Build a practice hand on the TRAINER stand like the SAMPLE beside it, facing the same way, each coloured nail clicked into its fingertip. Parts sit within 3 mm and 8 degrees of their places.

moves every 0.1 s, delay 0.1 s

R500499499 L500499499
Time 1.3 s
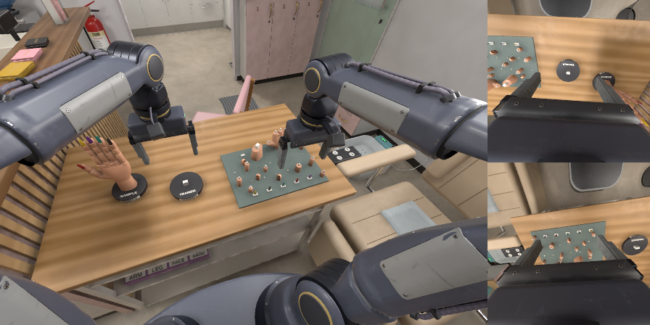C550 R537606341500600500404500472110e570537271 L453600339500600500404500472110e430537265

R500497499 L500497499
R500491499e500491500 L500491499e500491500
R499482499e500482500 L500483499e500482500
R499475499e500477500 L500476498e500477500
R500472498e500478500 L499472498e500478500
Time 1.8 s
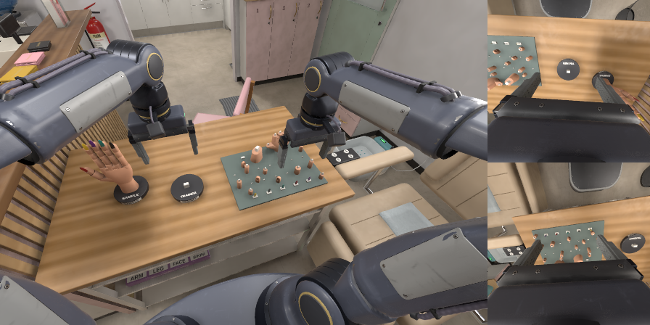C550 R537605341500600500404500472110e570538271 L453600339500600500404500472110e430538265

R500474499e500479500 L499473499e500479500
R500478499e500480500 L500478499e500480500
R500481499e500480501 L500481499e500480501
R500481498e500479500 L500481499e500480500
R499483498e499479501 L500483499e500479500
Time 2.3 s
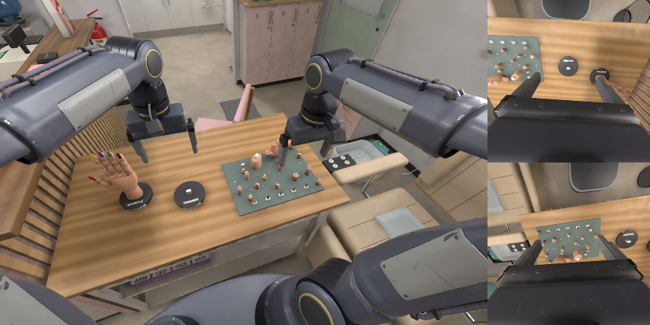C550 R537604341500600500404500472110e570538271 L453599339500600500404500472110e430538264

R500490499e499484501 L500490499e500484501
hold
R500499499
hold
L499498498
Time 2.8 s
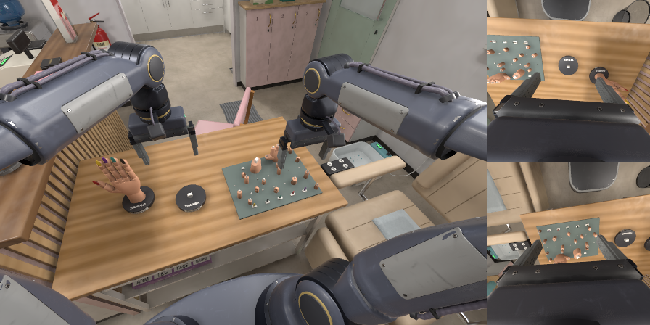C550 R537606341500600500404500472110e570537271 L453601340500600500404500472110e430537265

hold
R503502502500497500500 L498500494
R507506508500492500500 L496502488
R513512516500482500500 L491505474
R519517524501471500460 L486508460
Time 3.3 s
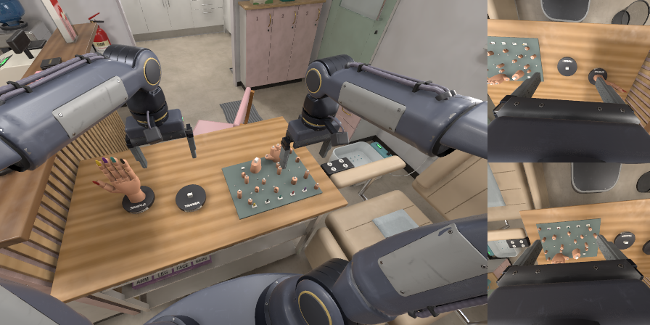C550 R539608344500600500407500464110e569536272 L451601336500600500404500472110e429536262

R524521528501463500460 L482511448
R524521528500459500460 L480513442
R524521528500456499500 L478513439
R523520527501455499500 L478513439
R522520527501455500460 L479514439
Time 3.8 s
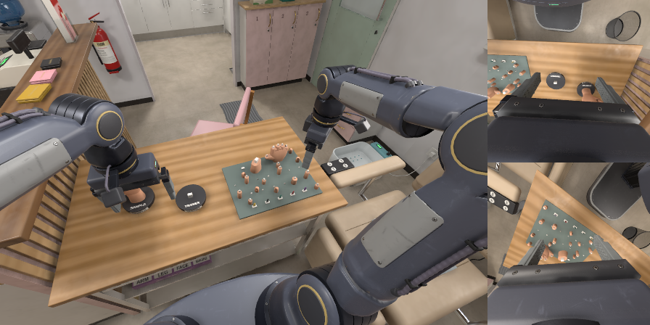C550 R552619359500600499454499411091e565537284 L441608307500600500404500472110e419535237

R522520527501456500472 L479513440
R523520528501456500500 L481512447
R525521529501456500500 L484510455
R526523530501460500500 L488507465
R524522529501467500500 L493504478
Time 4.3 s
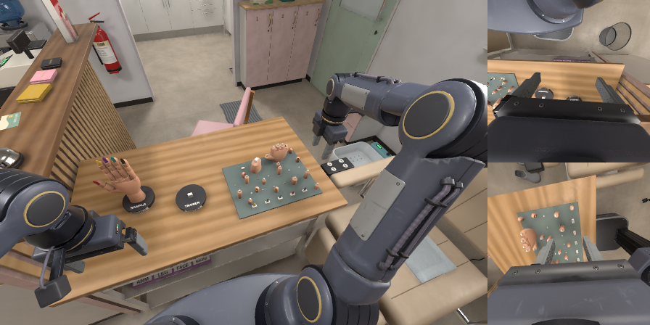C549 R564631375500600500533500406056e564542300 L432615280500600501404500472110e411544207

R519517523501479500500 L496502489
R513511515501491500500 L498500495
R506504507
R502501502
hold
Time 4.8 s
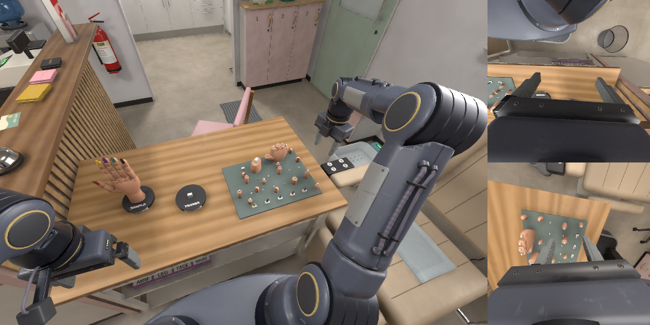C550 R572638384500600500555501417056e567549311 L430616276500600500404500472110e411548200

hold
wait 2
R500498498
L500499498
R500498498
L500499498
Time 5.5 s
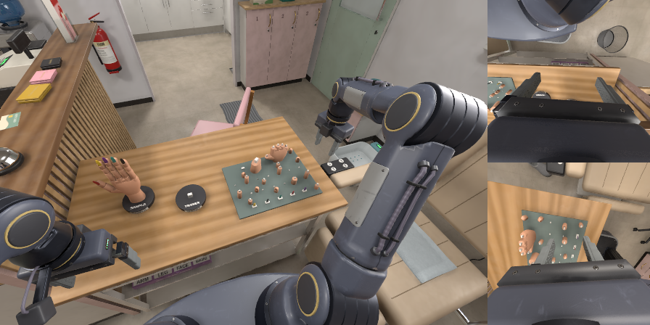C550 R572638384500600501555501417056e567549311 L430616276500600500404500472110e411548201

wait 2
B500500501
B499500510
B498499526
B496499542
B495498555
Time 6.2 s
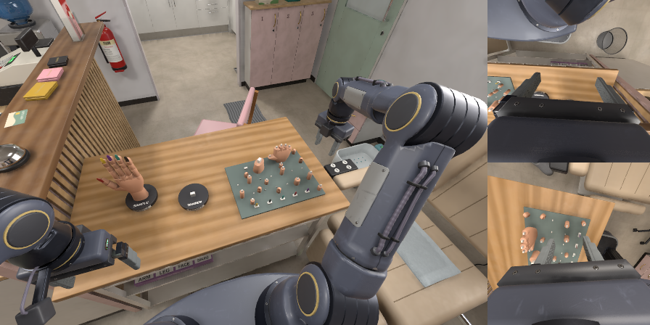C550 R572638384500600501555501417056e567549311 L430615275500600500404500472110e411548200

B494498565
B493498569
B493498568
B494498563
R500499499 B495498555
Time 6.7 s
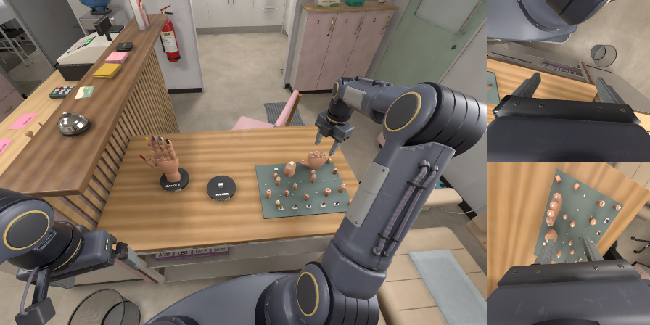C550 R572638384500600501555501417056e567549311 L430615275500600500404500472110e411548200

B496499541
B498499524
hold
hold
hold
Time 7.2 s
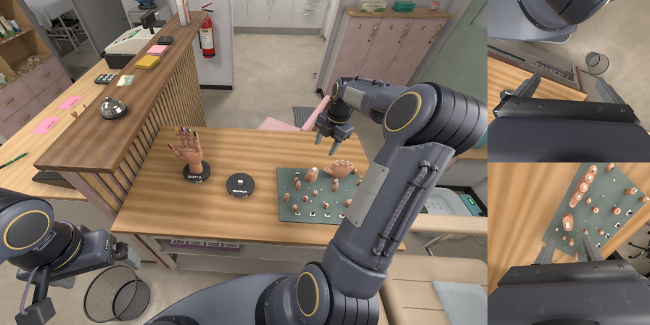C549 R572638384500600501555501417056e567549311 L430615276500600500404500472110e411548200

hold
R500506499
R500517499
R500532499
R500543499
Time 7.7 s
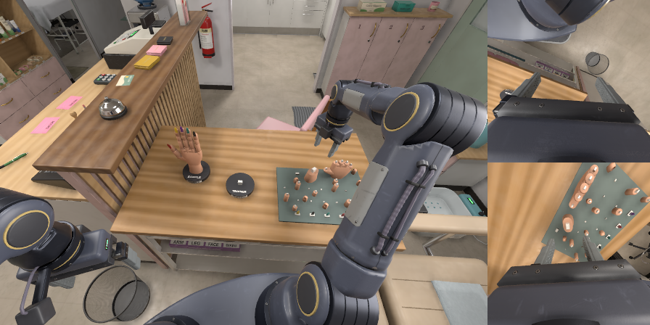C550 R572641384500600501555501417056e567550312 L430615276500600500404500472110e411548200

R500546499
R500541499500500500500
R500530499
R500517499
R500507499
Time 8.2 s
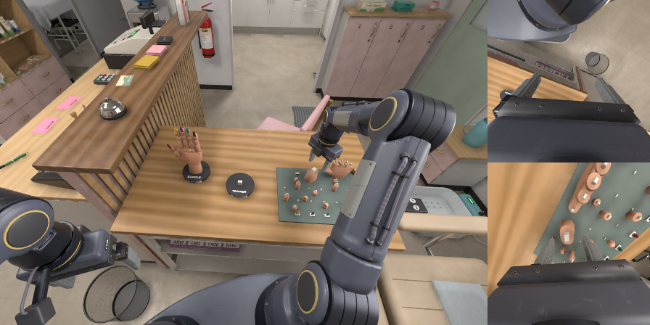C550 R572662384500600500555500417056e568557320 L430615276500600500404500472110e411548200

hold
hold
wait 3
R496497495500499500500
R492495490
R488494486500499500500
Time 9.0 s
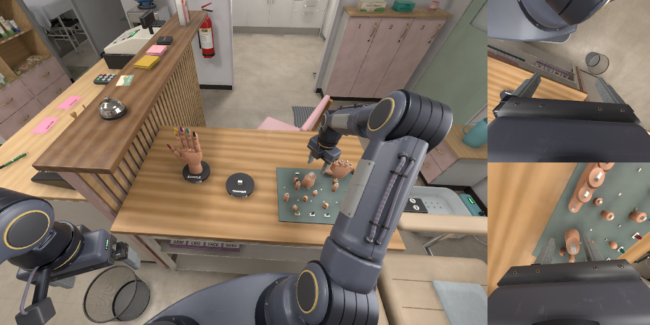C550 R571664382500600500556500417056e568558321 L430615276500600500404500472110e411548200

R486496484500499500500
R490500489
R496504494500499500500
R499504498
hold
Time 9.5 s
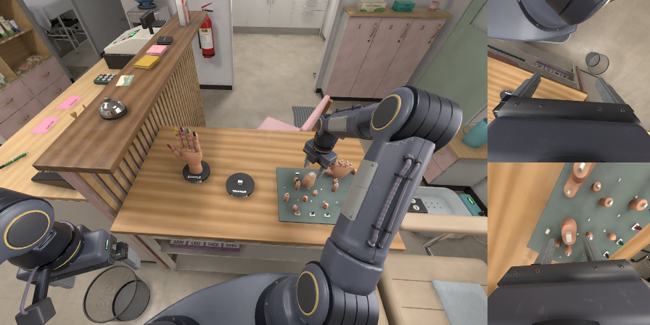C550 R566664378500600500557500418056e567554318 L430615276500600500404500472110e411548200

hold
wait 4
R500503499
R500508499
R500516498
R501522498
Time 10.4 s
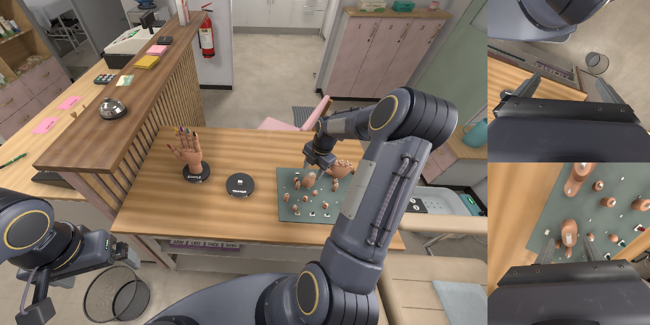C550 R566667378500600500557500418056e567555319 L430615276500600500404500472110e411548200

R501523499500500499500
R500521499
R499514499
R500508499
R501503499
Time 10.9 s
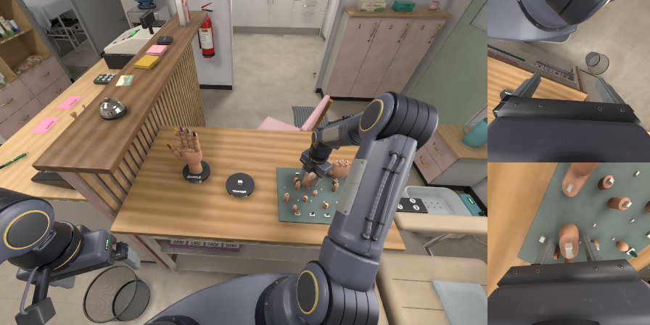C550 R566677377501600500557500418056e567561324 L430615276500600500404500472110e411548200

hold
R500499499
R499499499500500500460
R499499499500500500460
R500499499500500500460
R500499499500500500460
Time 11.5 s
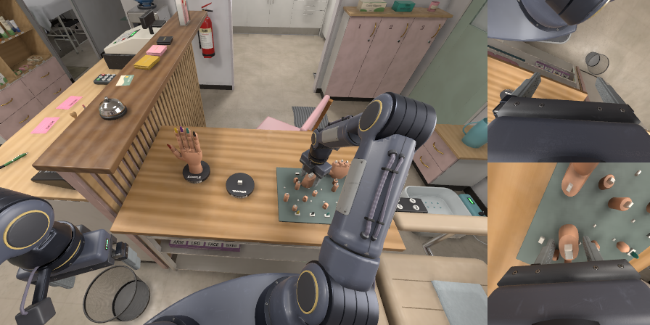C550 R566678377501600500557499418052e567561325 L430615276500600500404500472110e411548200

R500499499500500500462
hold
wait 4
R500491499
R500481499
R498465499500502500500
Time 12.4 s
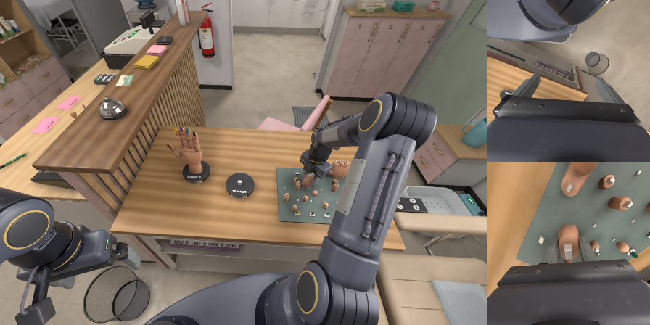C550 R566677377501600500557499418038e566561324 L430615276500600500404500472110e411548200

R493453499500504500500
R480449499500508500500
R465454498500512500500
R450467498500515500500
R441479497500517500500
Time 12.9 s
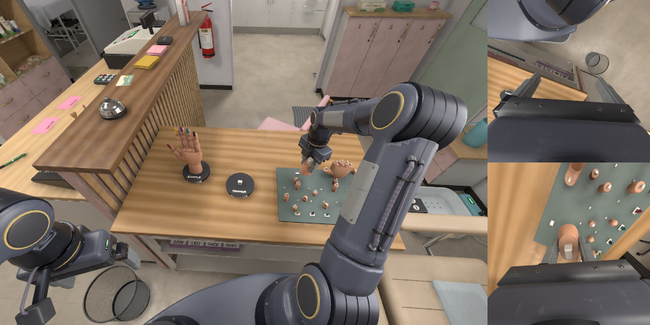C550 R558655377501600500547500412038e563550314 L430615276500600500404500472110e411548200

R437491497500518500500e470495503
R435499497500519500500e466499507
R434506497500518501500e465503511
R435511497500518501500
R437516497500516500500
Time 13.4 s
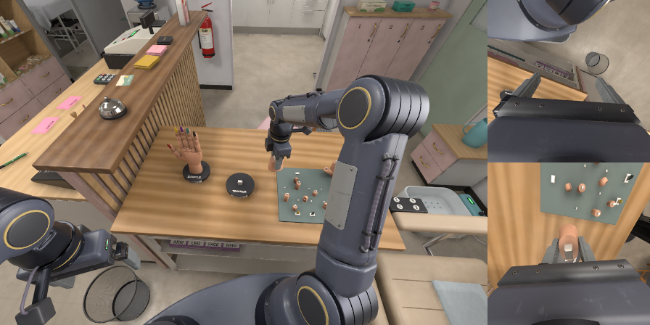C550 R525651376501600500517499401038e547548316 L430615276500600500404500472110e411548200

R444519497501514500500
R453521497501510500500
R463522497500506501500
R480518498
R492514499
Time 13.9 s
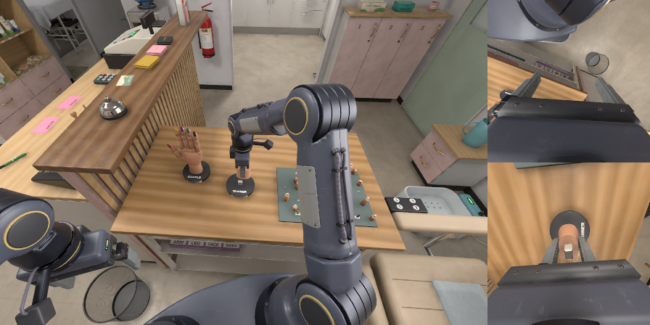C550 R497661375501600499495500400038e529555322 L430616275500600500404500472110e411548200

hold
R501502499
hold
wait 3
R501499500
hold
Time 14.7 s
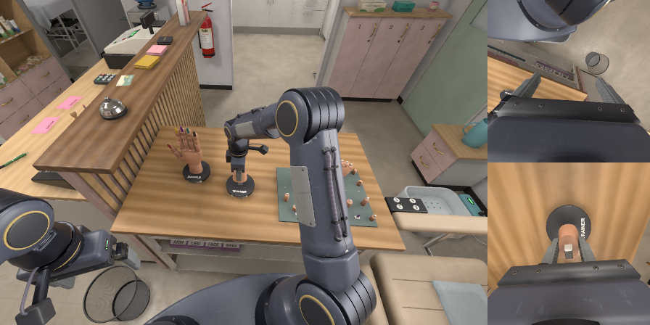C550 R494665375500600499494499400038e527557324 L430616275500600500404500472110e411548200

R501499500
hold
hold
R501499499
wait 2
R501503499500501500500
R501507499
R501511499
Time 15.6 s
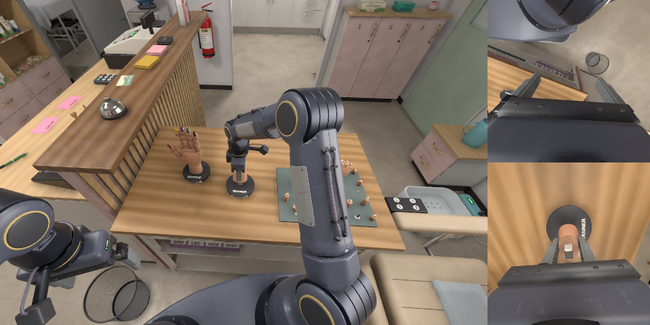C550 R495667375500600499494499400038e527557324 L430616275500600500404500472110e411548200

R501513499501500500500
R501515499
R501515499
R501512499
R501508499
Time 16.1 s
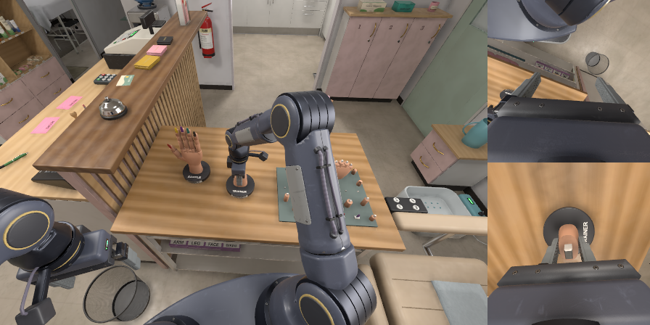C550 R495674375500600500493500400038e525560327 L430616275500600500404500472110e411548200

hold
hold
R501502499500500500512
hold
hold
hold
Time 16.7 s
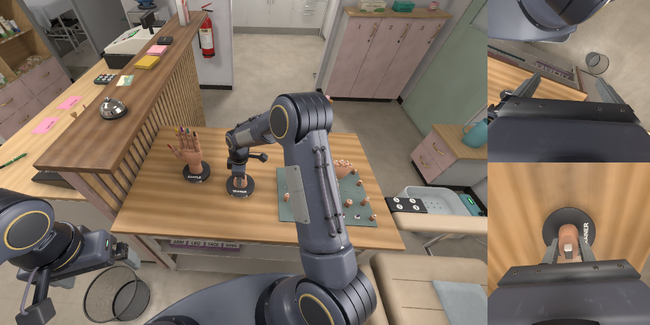C549 R495675375500600500493500400044e525561328 L430616276500600500404500472110e411548200

hold
hold
R500491499
R502481500
R508467500
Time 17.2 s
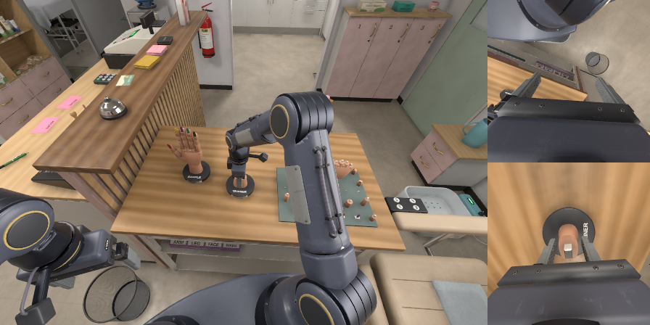C550 R495674375500600500493500400050e525561327 L430616275500600500404500472110e411548200

R518457501
R533457502
R547463504
R557471506
R561478506
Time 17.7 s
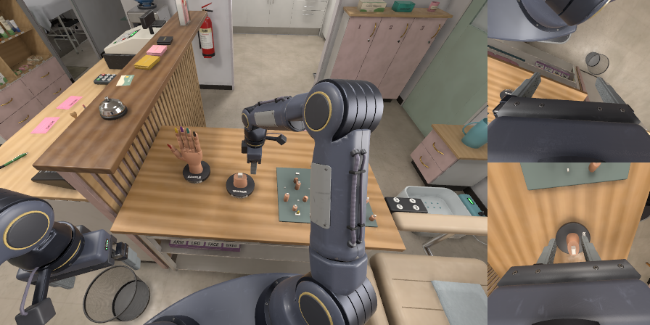C550 R511653377500600500494500400050e537551319 L430616275500600500404500472110e411548200

R564484506e528493489
R565488506
R564491506
R564494506
R565497506
